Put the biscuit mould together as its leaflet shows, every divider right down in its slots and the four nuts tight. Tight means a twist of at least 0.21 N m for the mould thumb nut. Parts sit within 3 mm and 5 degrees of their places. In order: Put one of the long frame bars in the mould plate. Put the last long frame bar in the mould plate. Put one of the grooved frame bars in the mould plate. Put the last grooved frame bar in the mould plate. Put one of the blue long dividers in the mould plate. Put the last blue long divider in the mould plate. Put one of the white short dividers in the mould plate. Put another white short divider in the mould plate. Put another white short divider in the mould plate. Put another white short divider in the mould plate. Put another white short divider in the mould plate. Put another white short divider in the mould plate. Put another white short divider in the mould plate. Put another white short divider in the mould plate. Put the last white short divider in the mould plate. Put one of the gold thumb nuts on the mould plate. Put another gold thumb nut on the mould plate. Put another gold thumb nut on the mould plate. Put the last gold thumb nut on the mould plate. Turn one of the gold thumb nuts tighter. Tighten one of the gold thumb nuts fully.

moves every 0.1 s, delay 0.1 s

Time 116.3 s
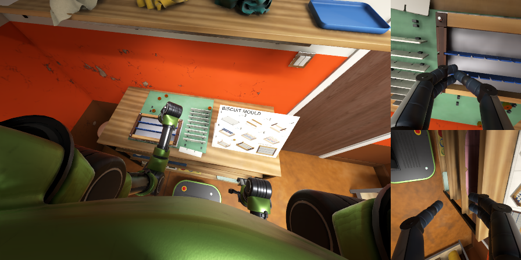C563 R563696260507593537516462591060t500461649i512537650m488537650e547630171 L462689350510599506402509518000t500505644i512495646m488495646e452654263

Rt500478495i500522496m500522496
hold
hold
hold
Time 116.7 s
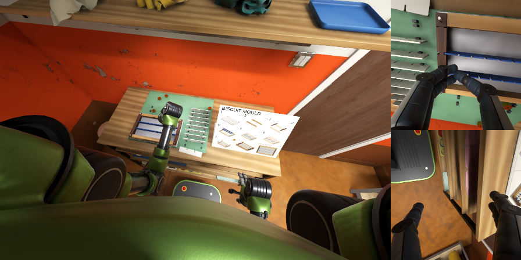C563 R563696260507593537516462591126t500427646i512572647m488572647e547630171 L462689350510599506402509518000t500505644i512495646m488495646e452654263

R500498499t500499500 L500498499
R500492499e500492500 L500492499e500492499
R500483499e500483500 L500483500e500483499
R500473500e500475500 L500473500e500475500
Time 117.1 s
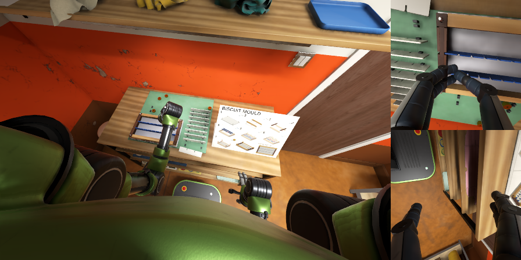C563 R563695260507593537516462591126t500425645i512574647m488574647e547630171 L462689350510599506402509518000t500505644i512495646m488495646e452655263

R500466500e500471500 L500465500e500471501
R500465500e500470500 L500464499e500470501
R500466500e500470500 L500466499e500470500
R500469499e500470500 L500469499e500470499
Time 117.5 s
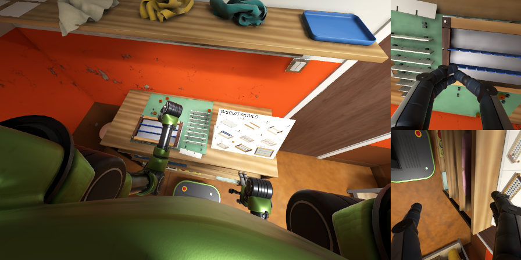C563 R563694260507593537516462591126t500425645i512574647m488574647e547631171 L462687350510599507402509518000t500505644i512495646m488495646e452655263

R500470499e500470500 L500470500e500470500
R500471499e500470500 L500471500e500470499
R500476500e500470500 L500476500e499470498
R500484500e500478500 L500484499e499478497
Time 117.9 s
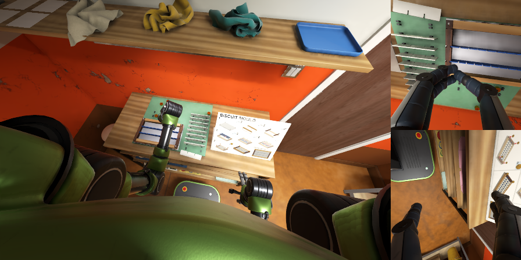C563 R563694260507593537516462591126t500425645i512574647m488574647e547631171 L462688350510599507402509518000t500505644i512495646m488495646e452655263

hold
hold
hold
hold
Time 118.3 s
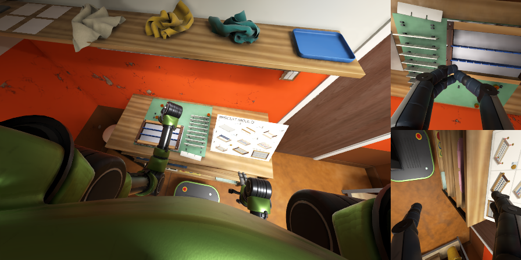C563 R563696260507593537516462591126t500425645i512574647m488574647e547630171 L462689350510599506402509518000t500505644i512495646m488495646e452654263

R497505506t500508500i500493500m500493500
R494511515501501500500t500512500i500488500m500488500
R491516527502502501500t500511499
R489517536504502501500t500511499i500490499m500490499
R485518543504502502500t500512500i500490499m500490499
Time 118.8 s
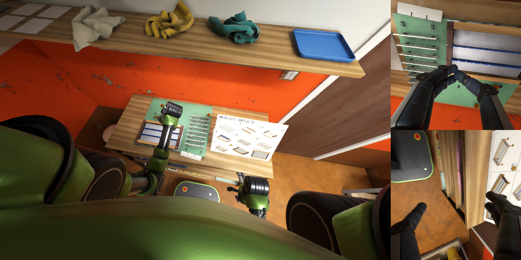C563 R562698264507592538517461591110t500436646i512563647m488563647e552632174 L462689350510599506402509518000t500505644i512495646m488495646e452654263

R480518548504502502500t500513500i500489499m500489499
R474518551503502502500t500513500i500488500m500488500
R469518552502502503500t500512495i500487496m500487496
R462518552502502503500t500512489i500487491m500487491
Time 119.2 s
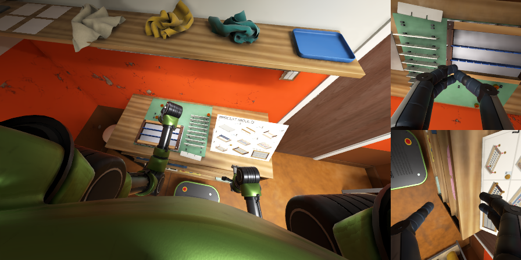C563 R557704278506591541519458589082t500451645i512550646m488550646e561641185 L462689350510599506402509518000t500505644i512495646m488495646e452654263

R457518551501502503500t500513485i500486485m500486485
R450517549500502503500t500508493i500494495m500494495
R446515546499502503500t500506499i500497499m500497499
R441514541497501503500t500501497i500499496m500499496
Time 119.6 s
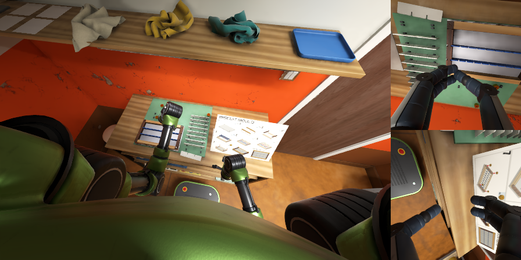C563 R547709292505590542522458588051t500465633i512533635m488533635e566649202 L462689350510599506402509518000t500505644i512495646m488495646e452654263

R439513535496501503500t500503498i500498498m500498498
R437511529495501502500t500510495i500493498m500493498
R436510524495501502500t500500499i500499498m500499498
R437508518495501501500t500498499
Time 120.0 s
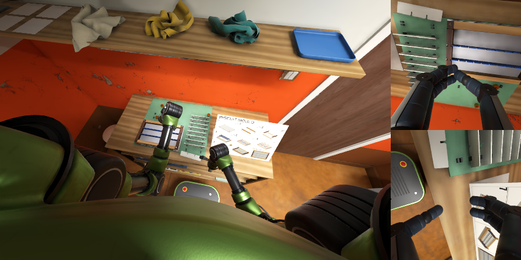C563 R529714304504592540525461589045t500469631i512531633m488531633e564654221 L462689350510599506402509518000t500505644i512495646m488495646e452654262

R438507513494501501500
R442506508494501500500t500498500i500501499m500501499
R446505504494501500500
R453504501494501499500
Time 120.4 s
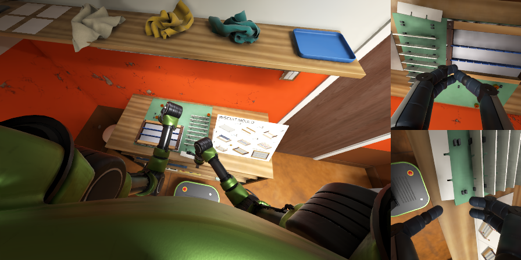C563 R508717310504594533526467591044t500469630i512530631m488530631e557655236 L462689350510599506402509518000t500505644i512495646m488495646e452654262

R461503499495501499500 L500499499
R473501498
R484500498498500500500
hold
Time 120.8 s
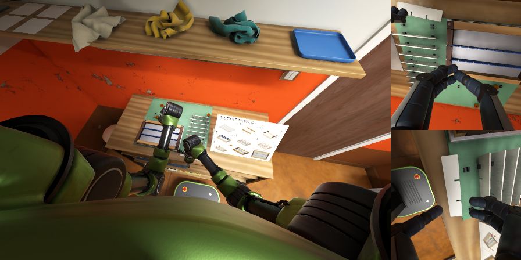C563 R495718311506596528527471592044t500469630i512530631m488530631e550654244 L462689350510599506402509518000t500505644i512495646m488495646e453654262

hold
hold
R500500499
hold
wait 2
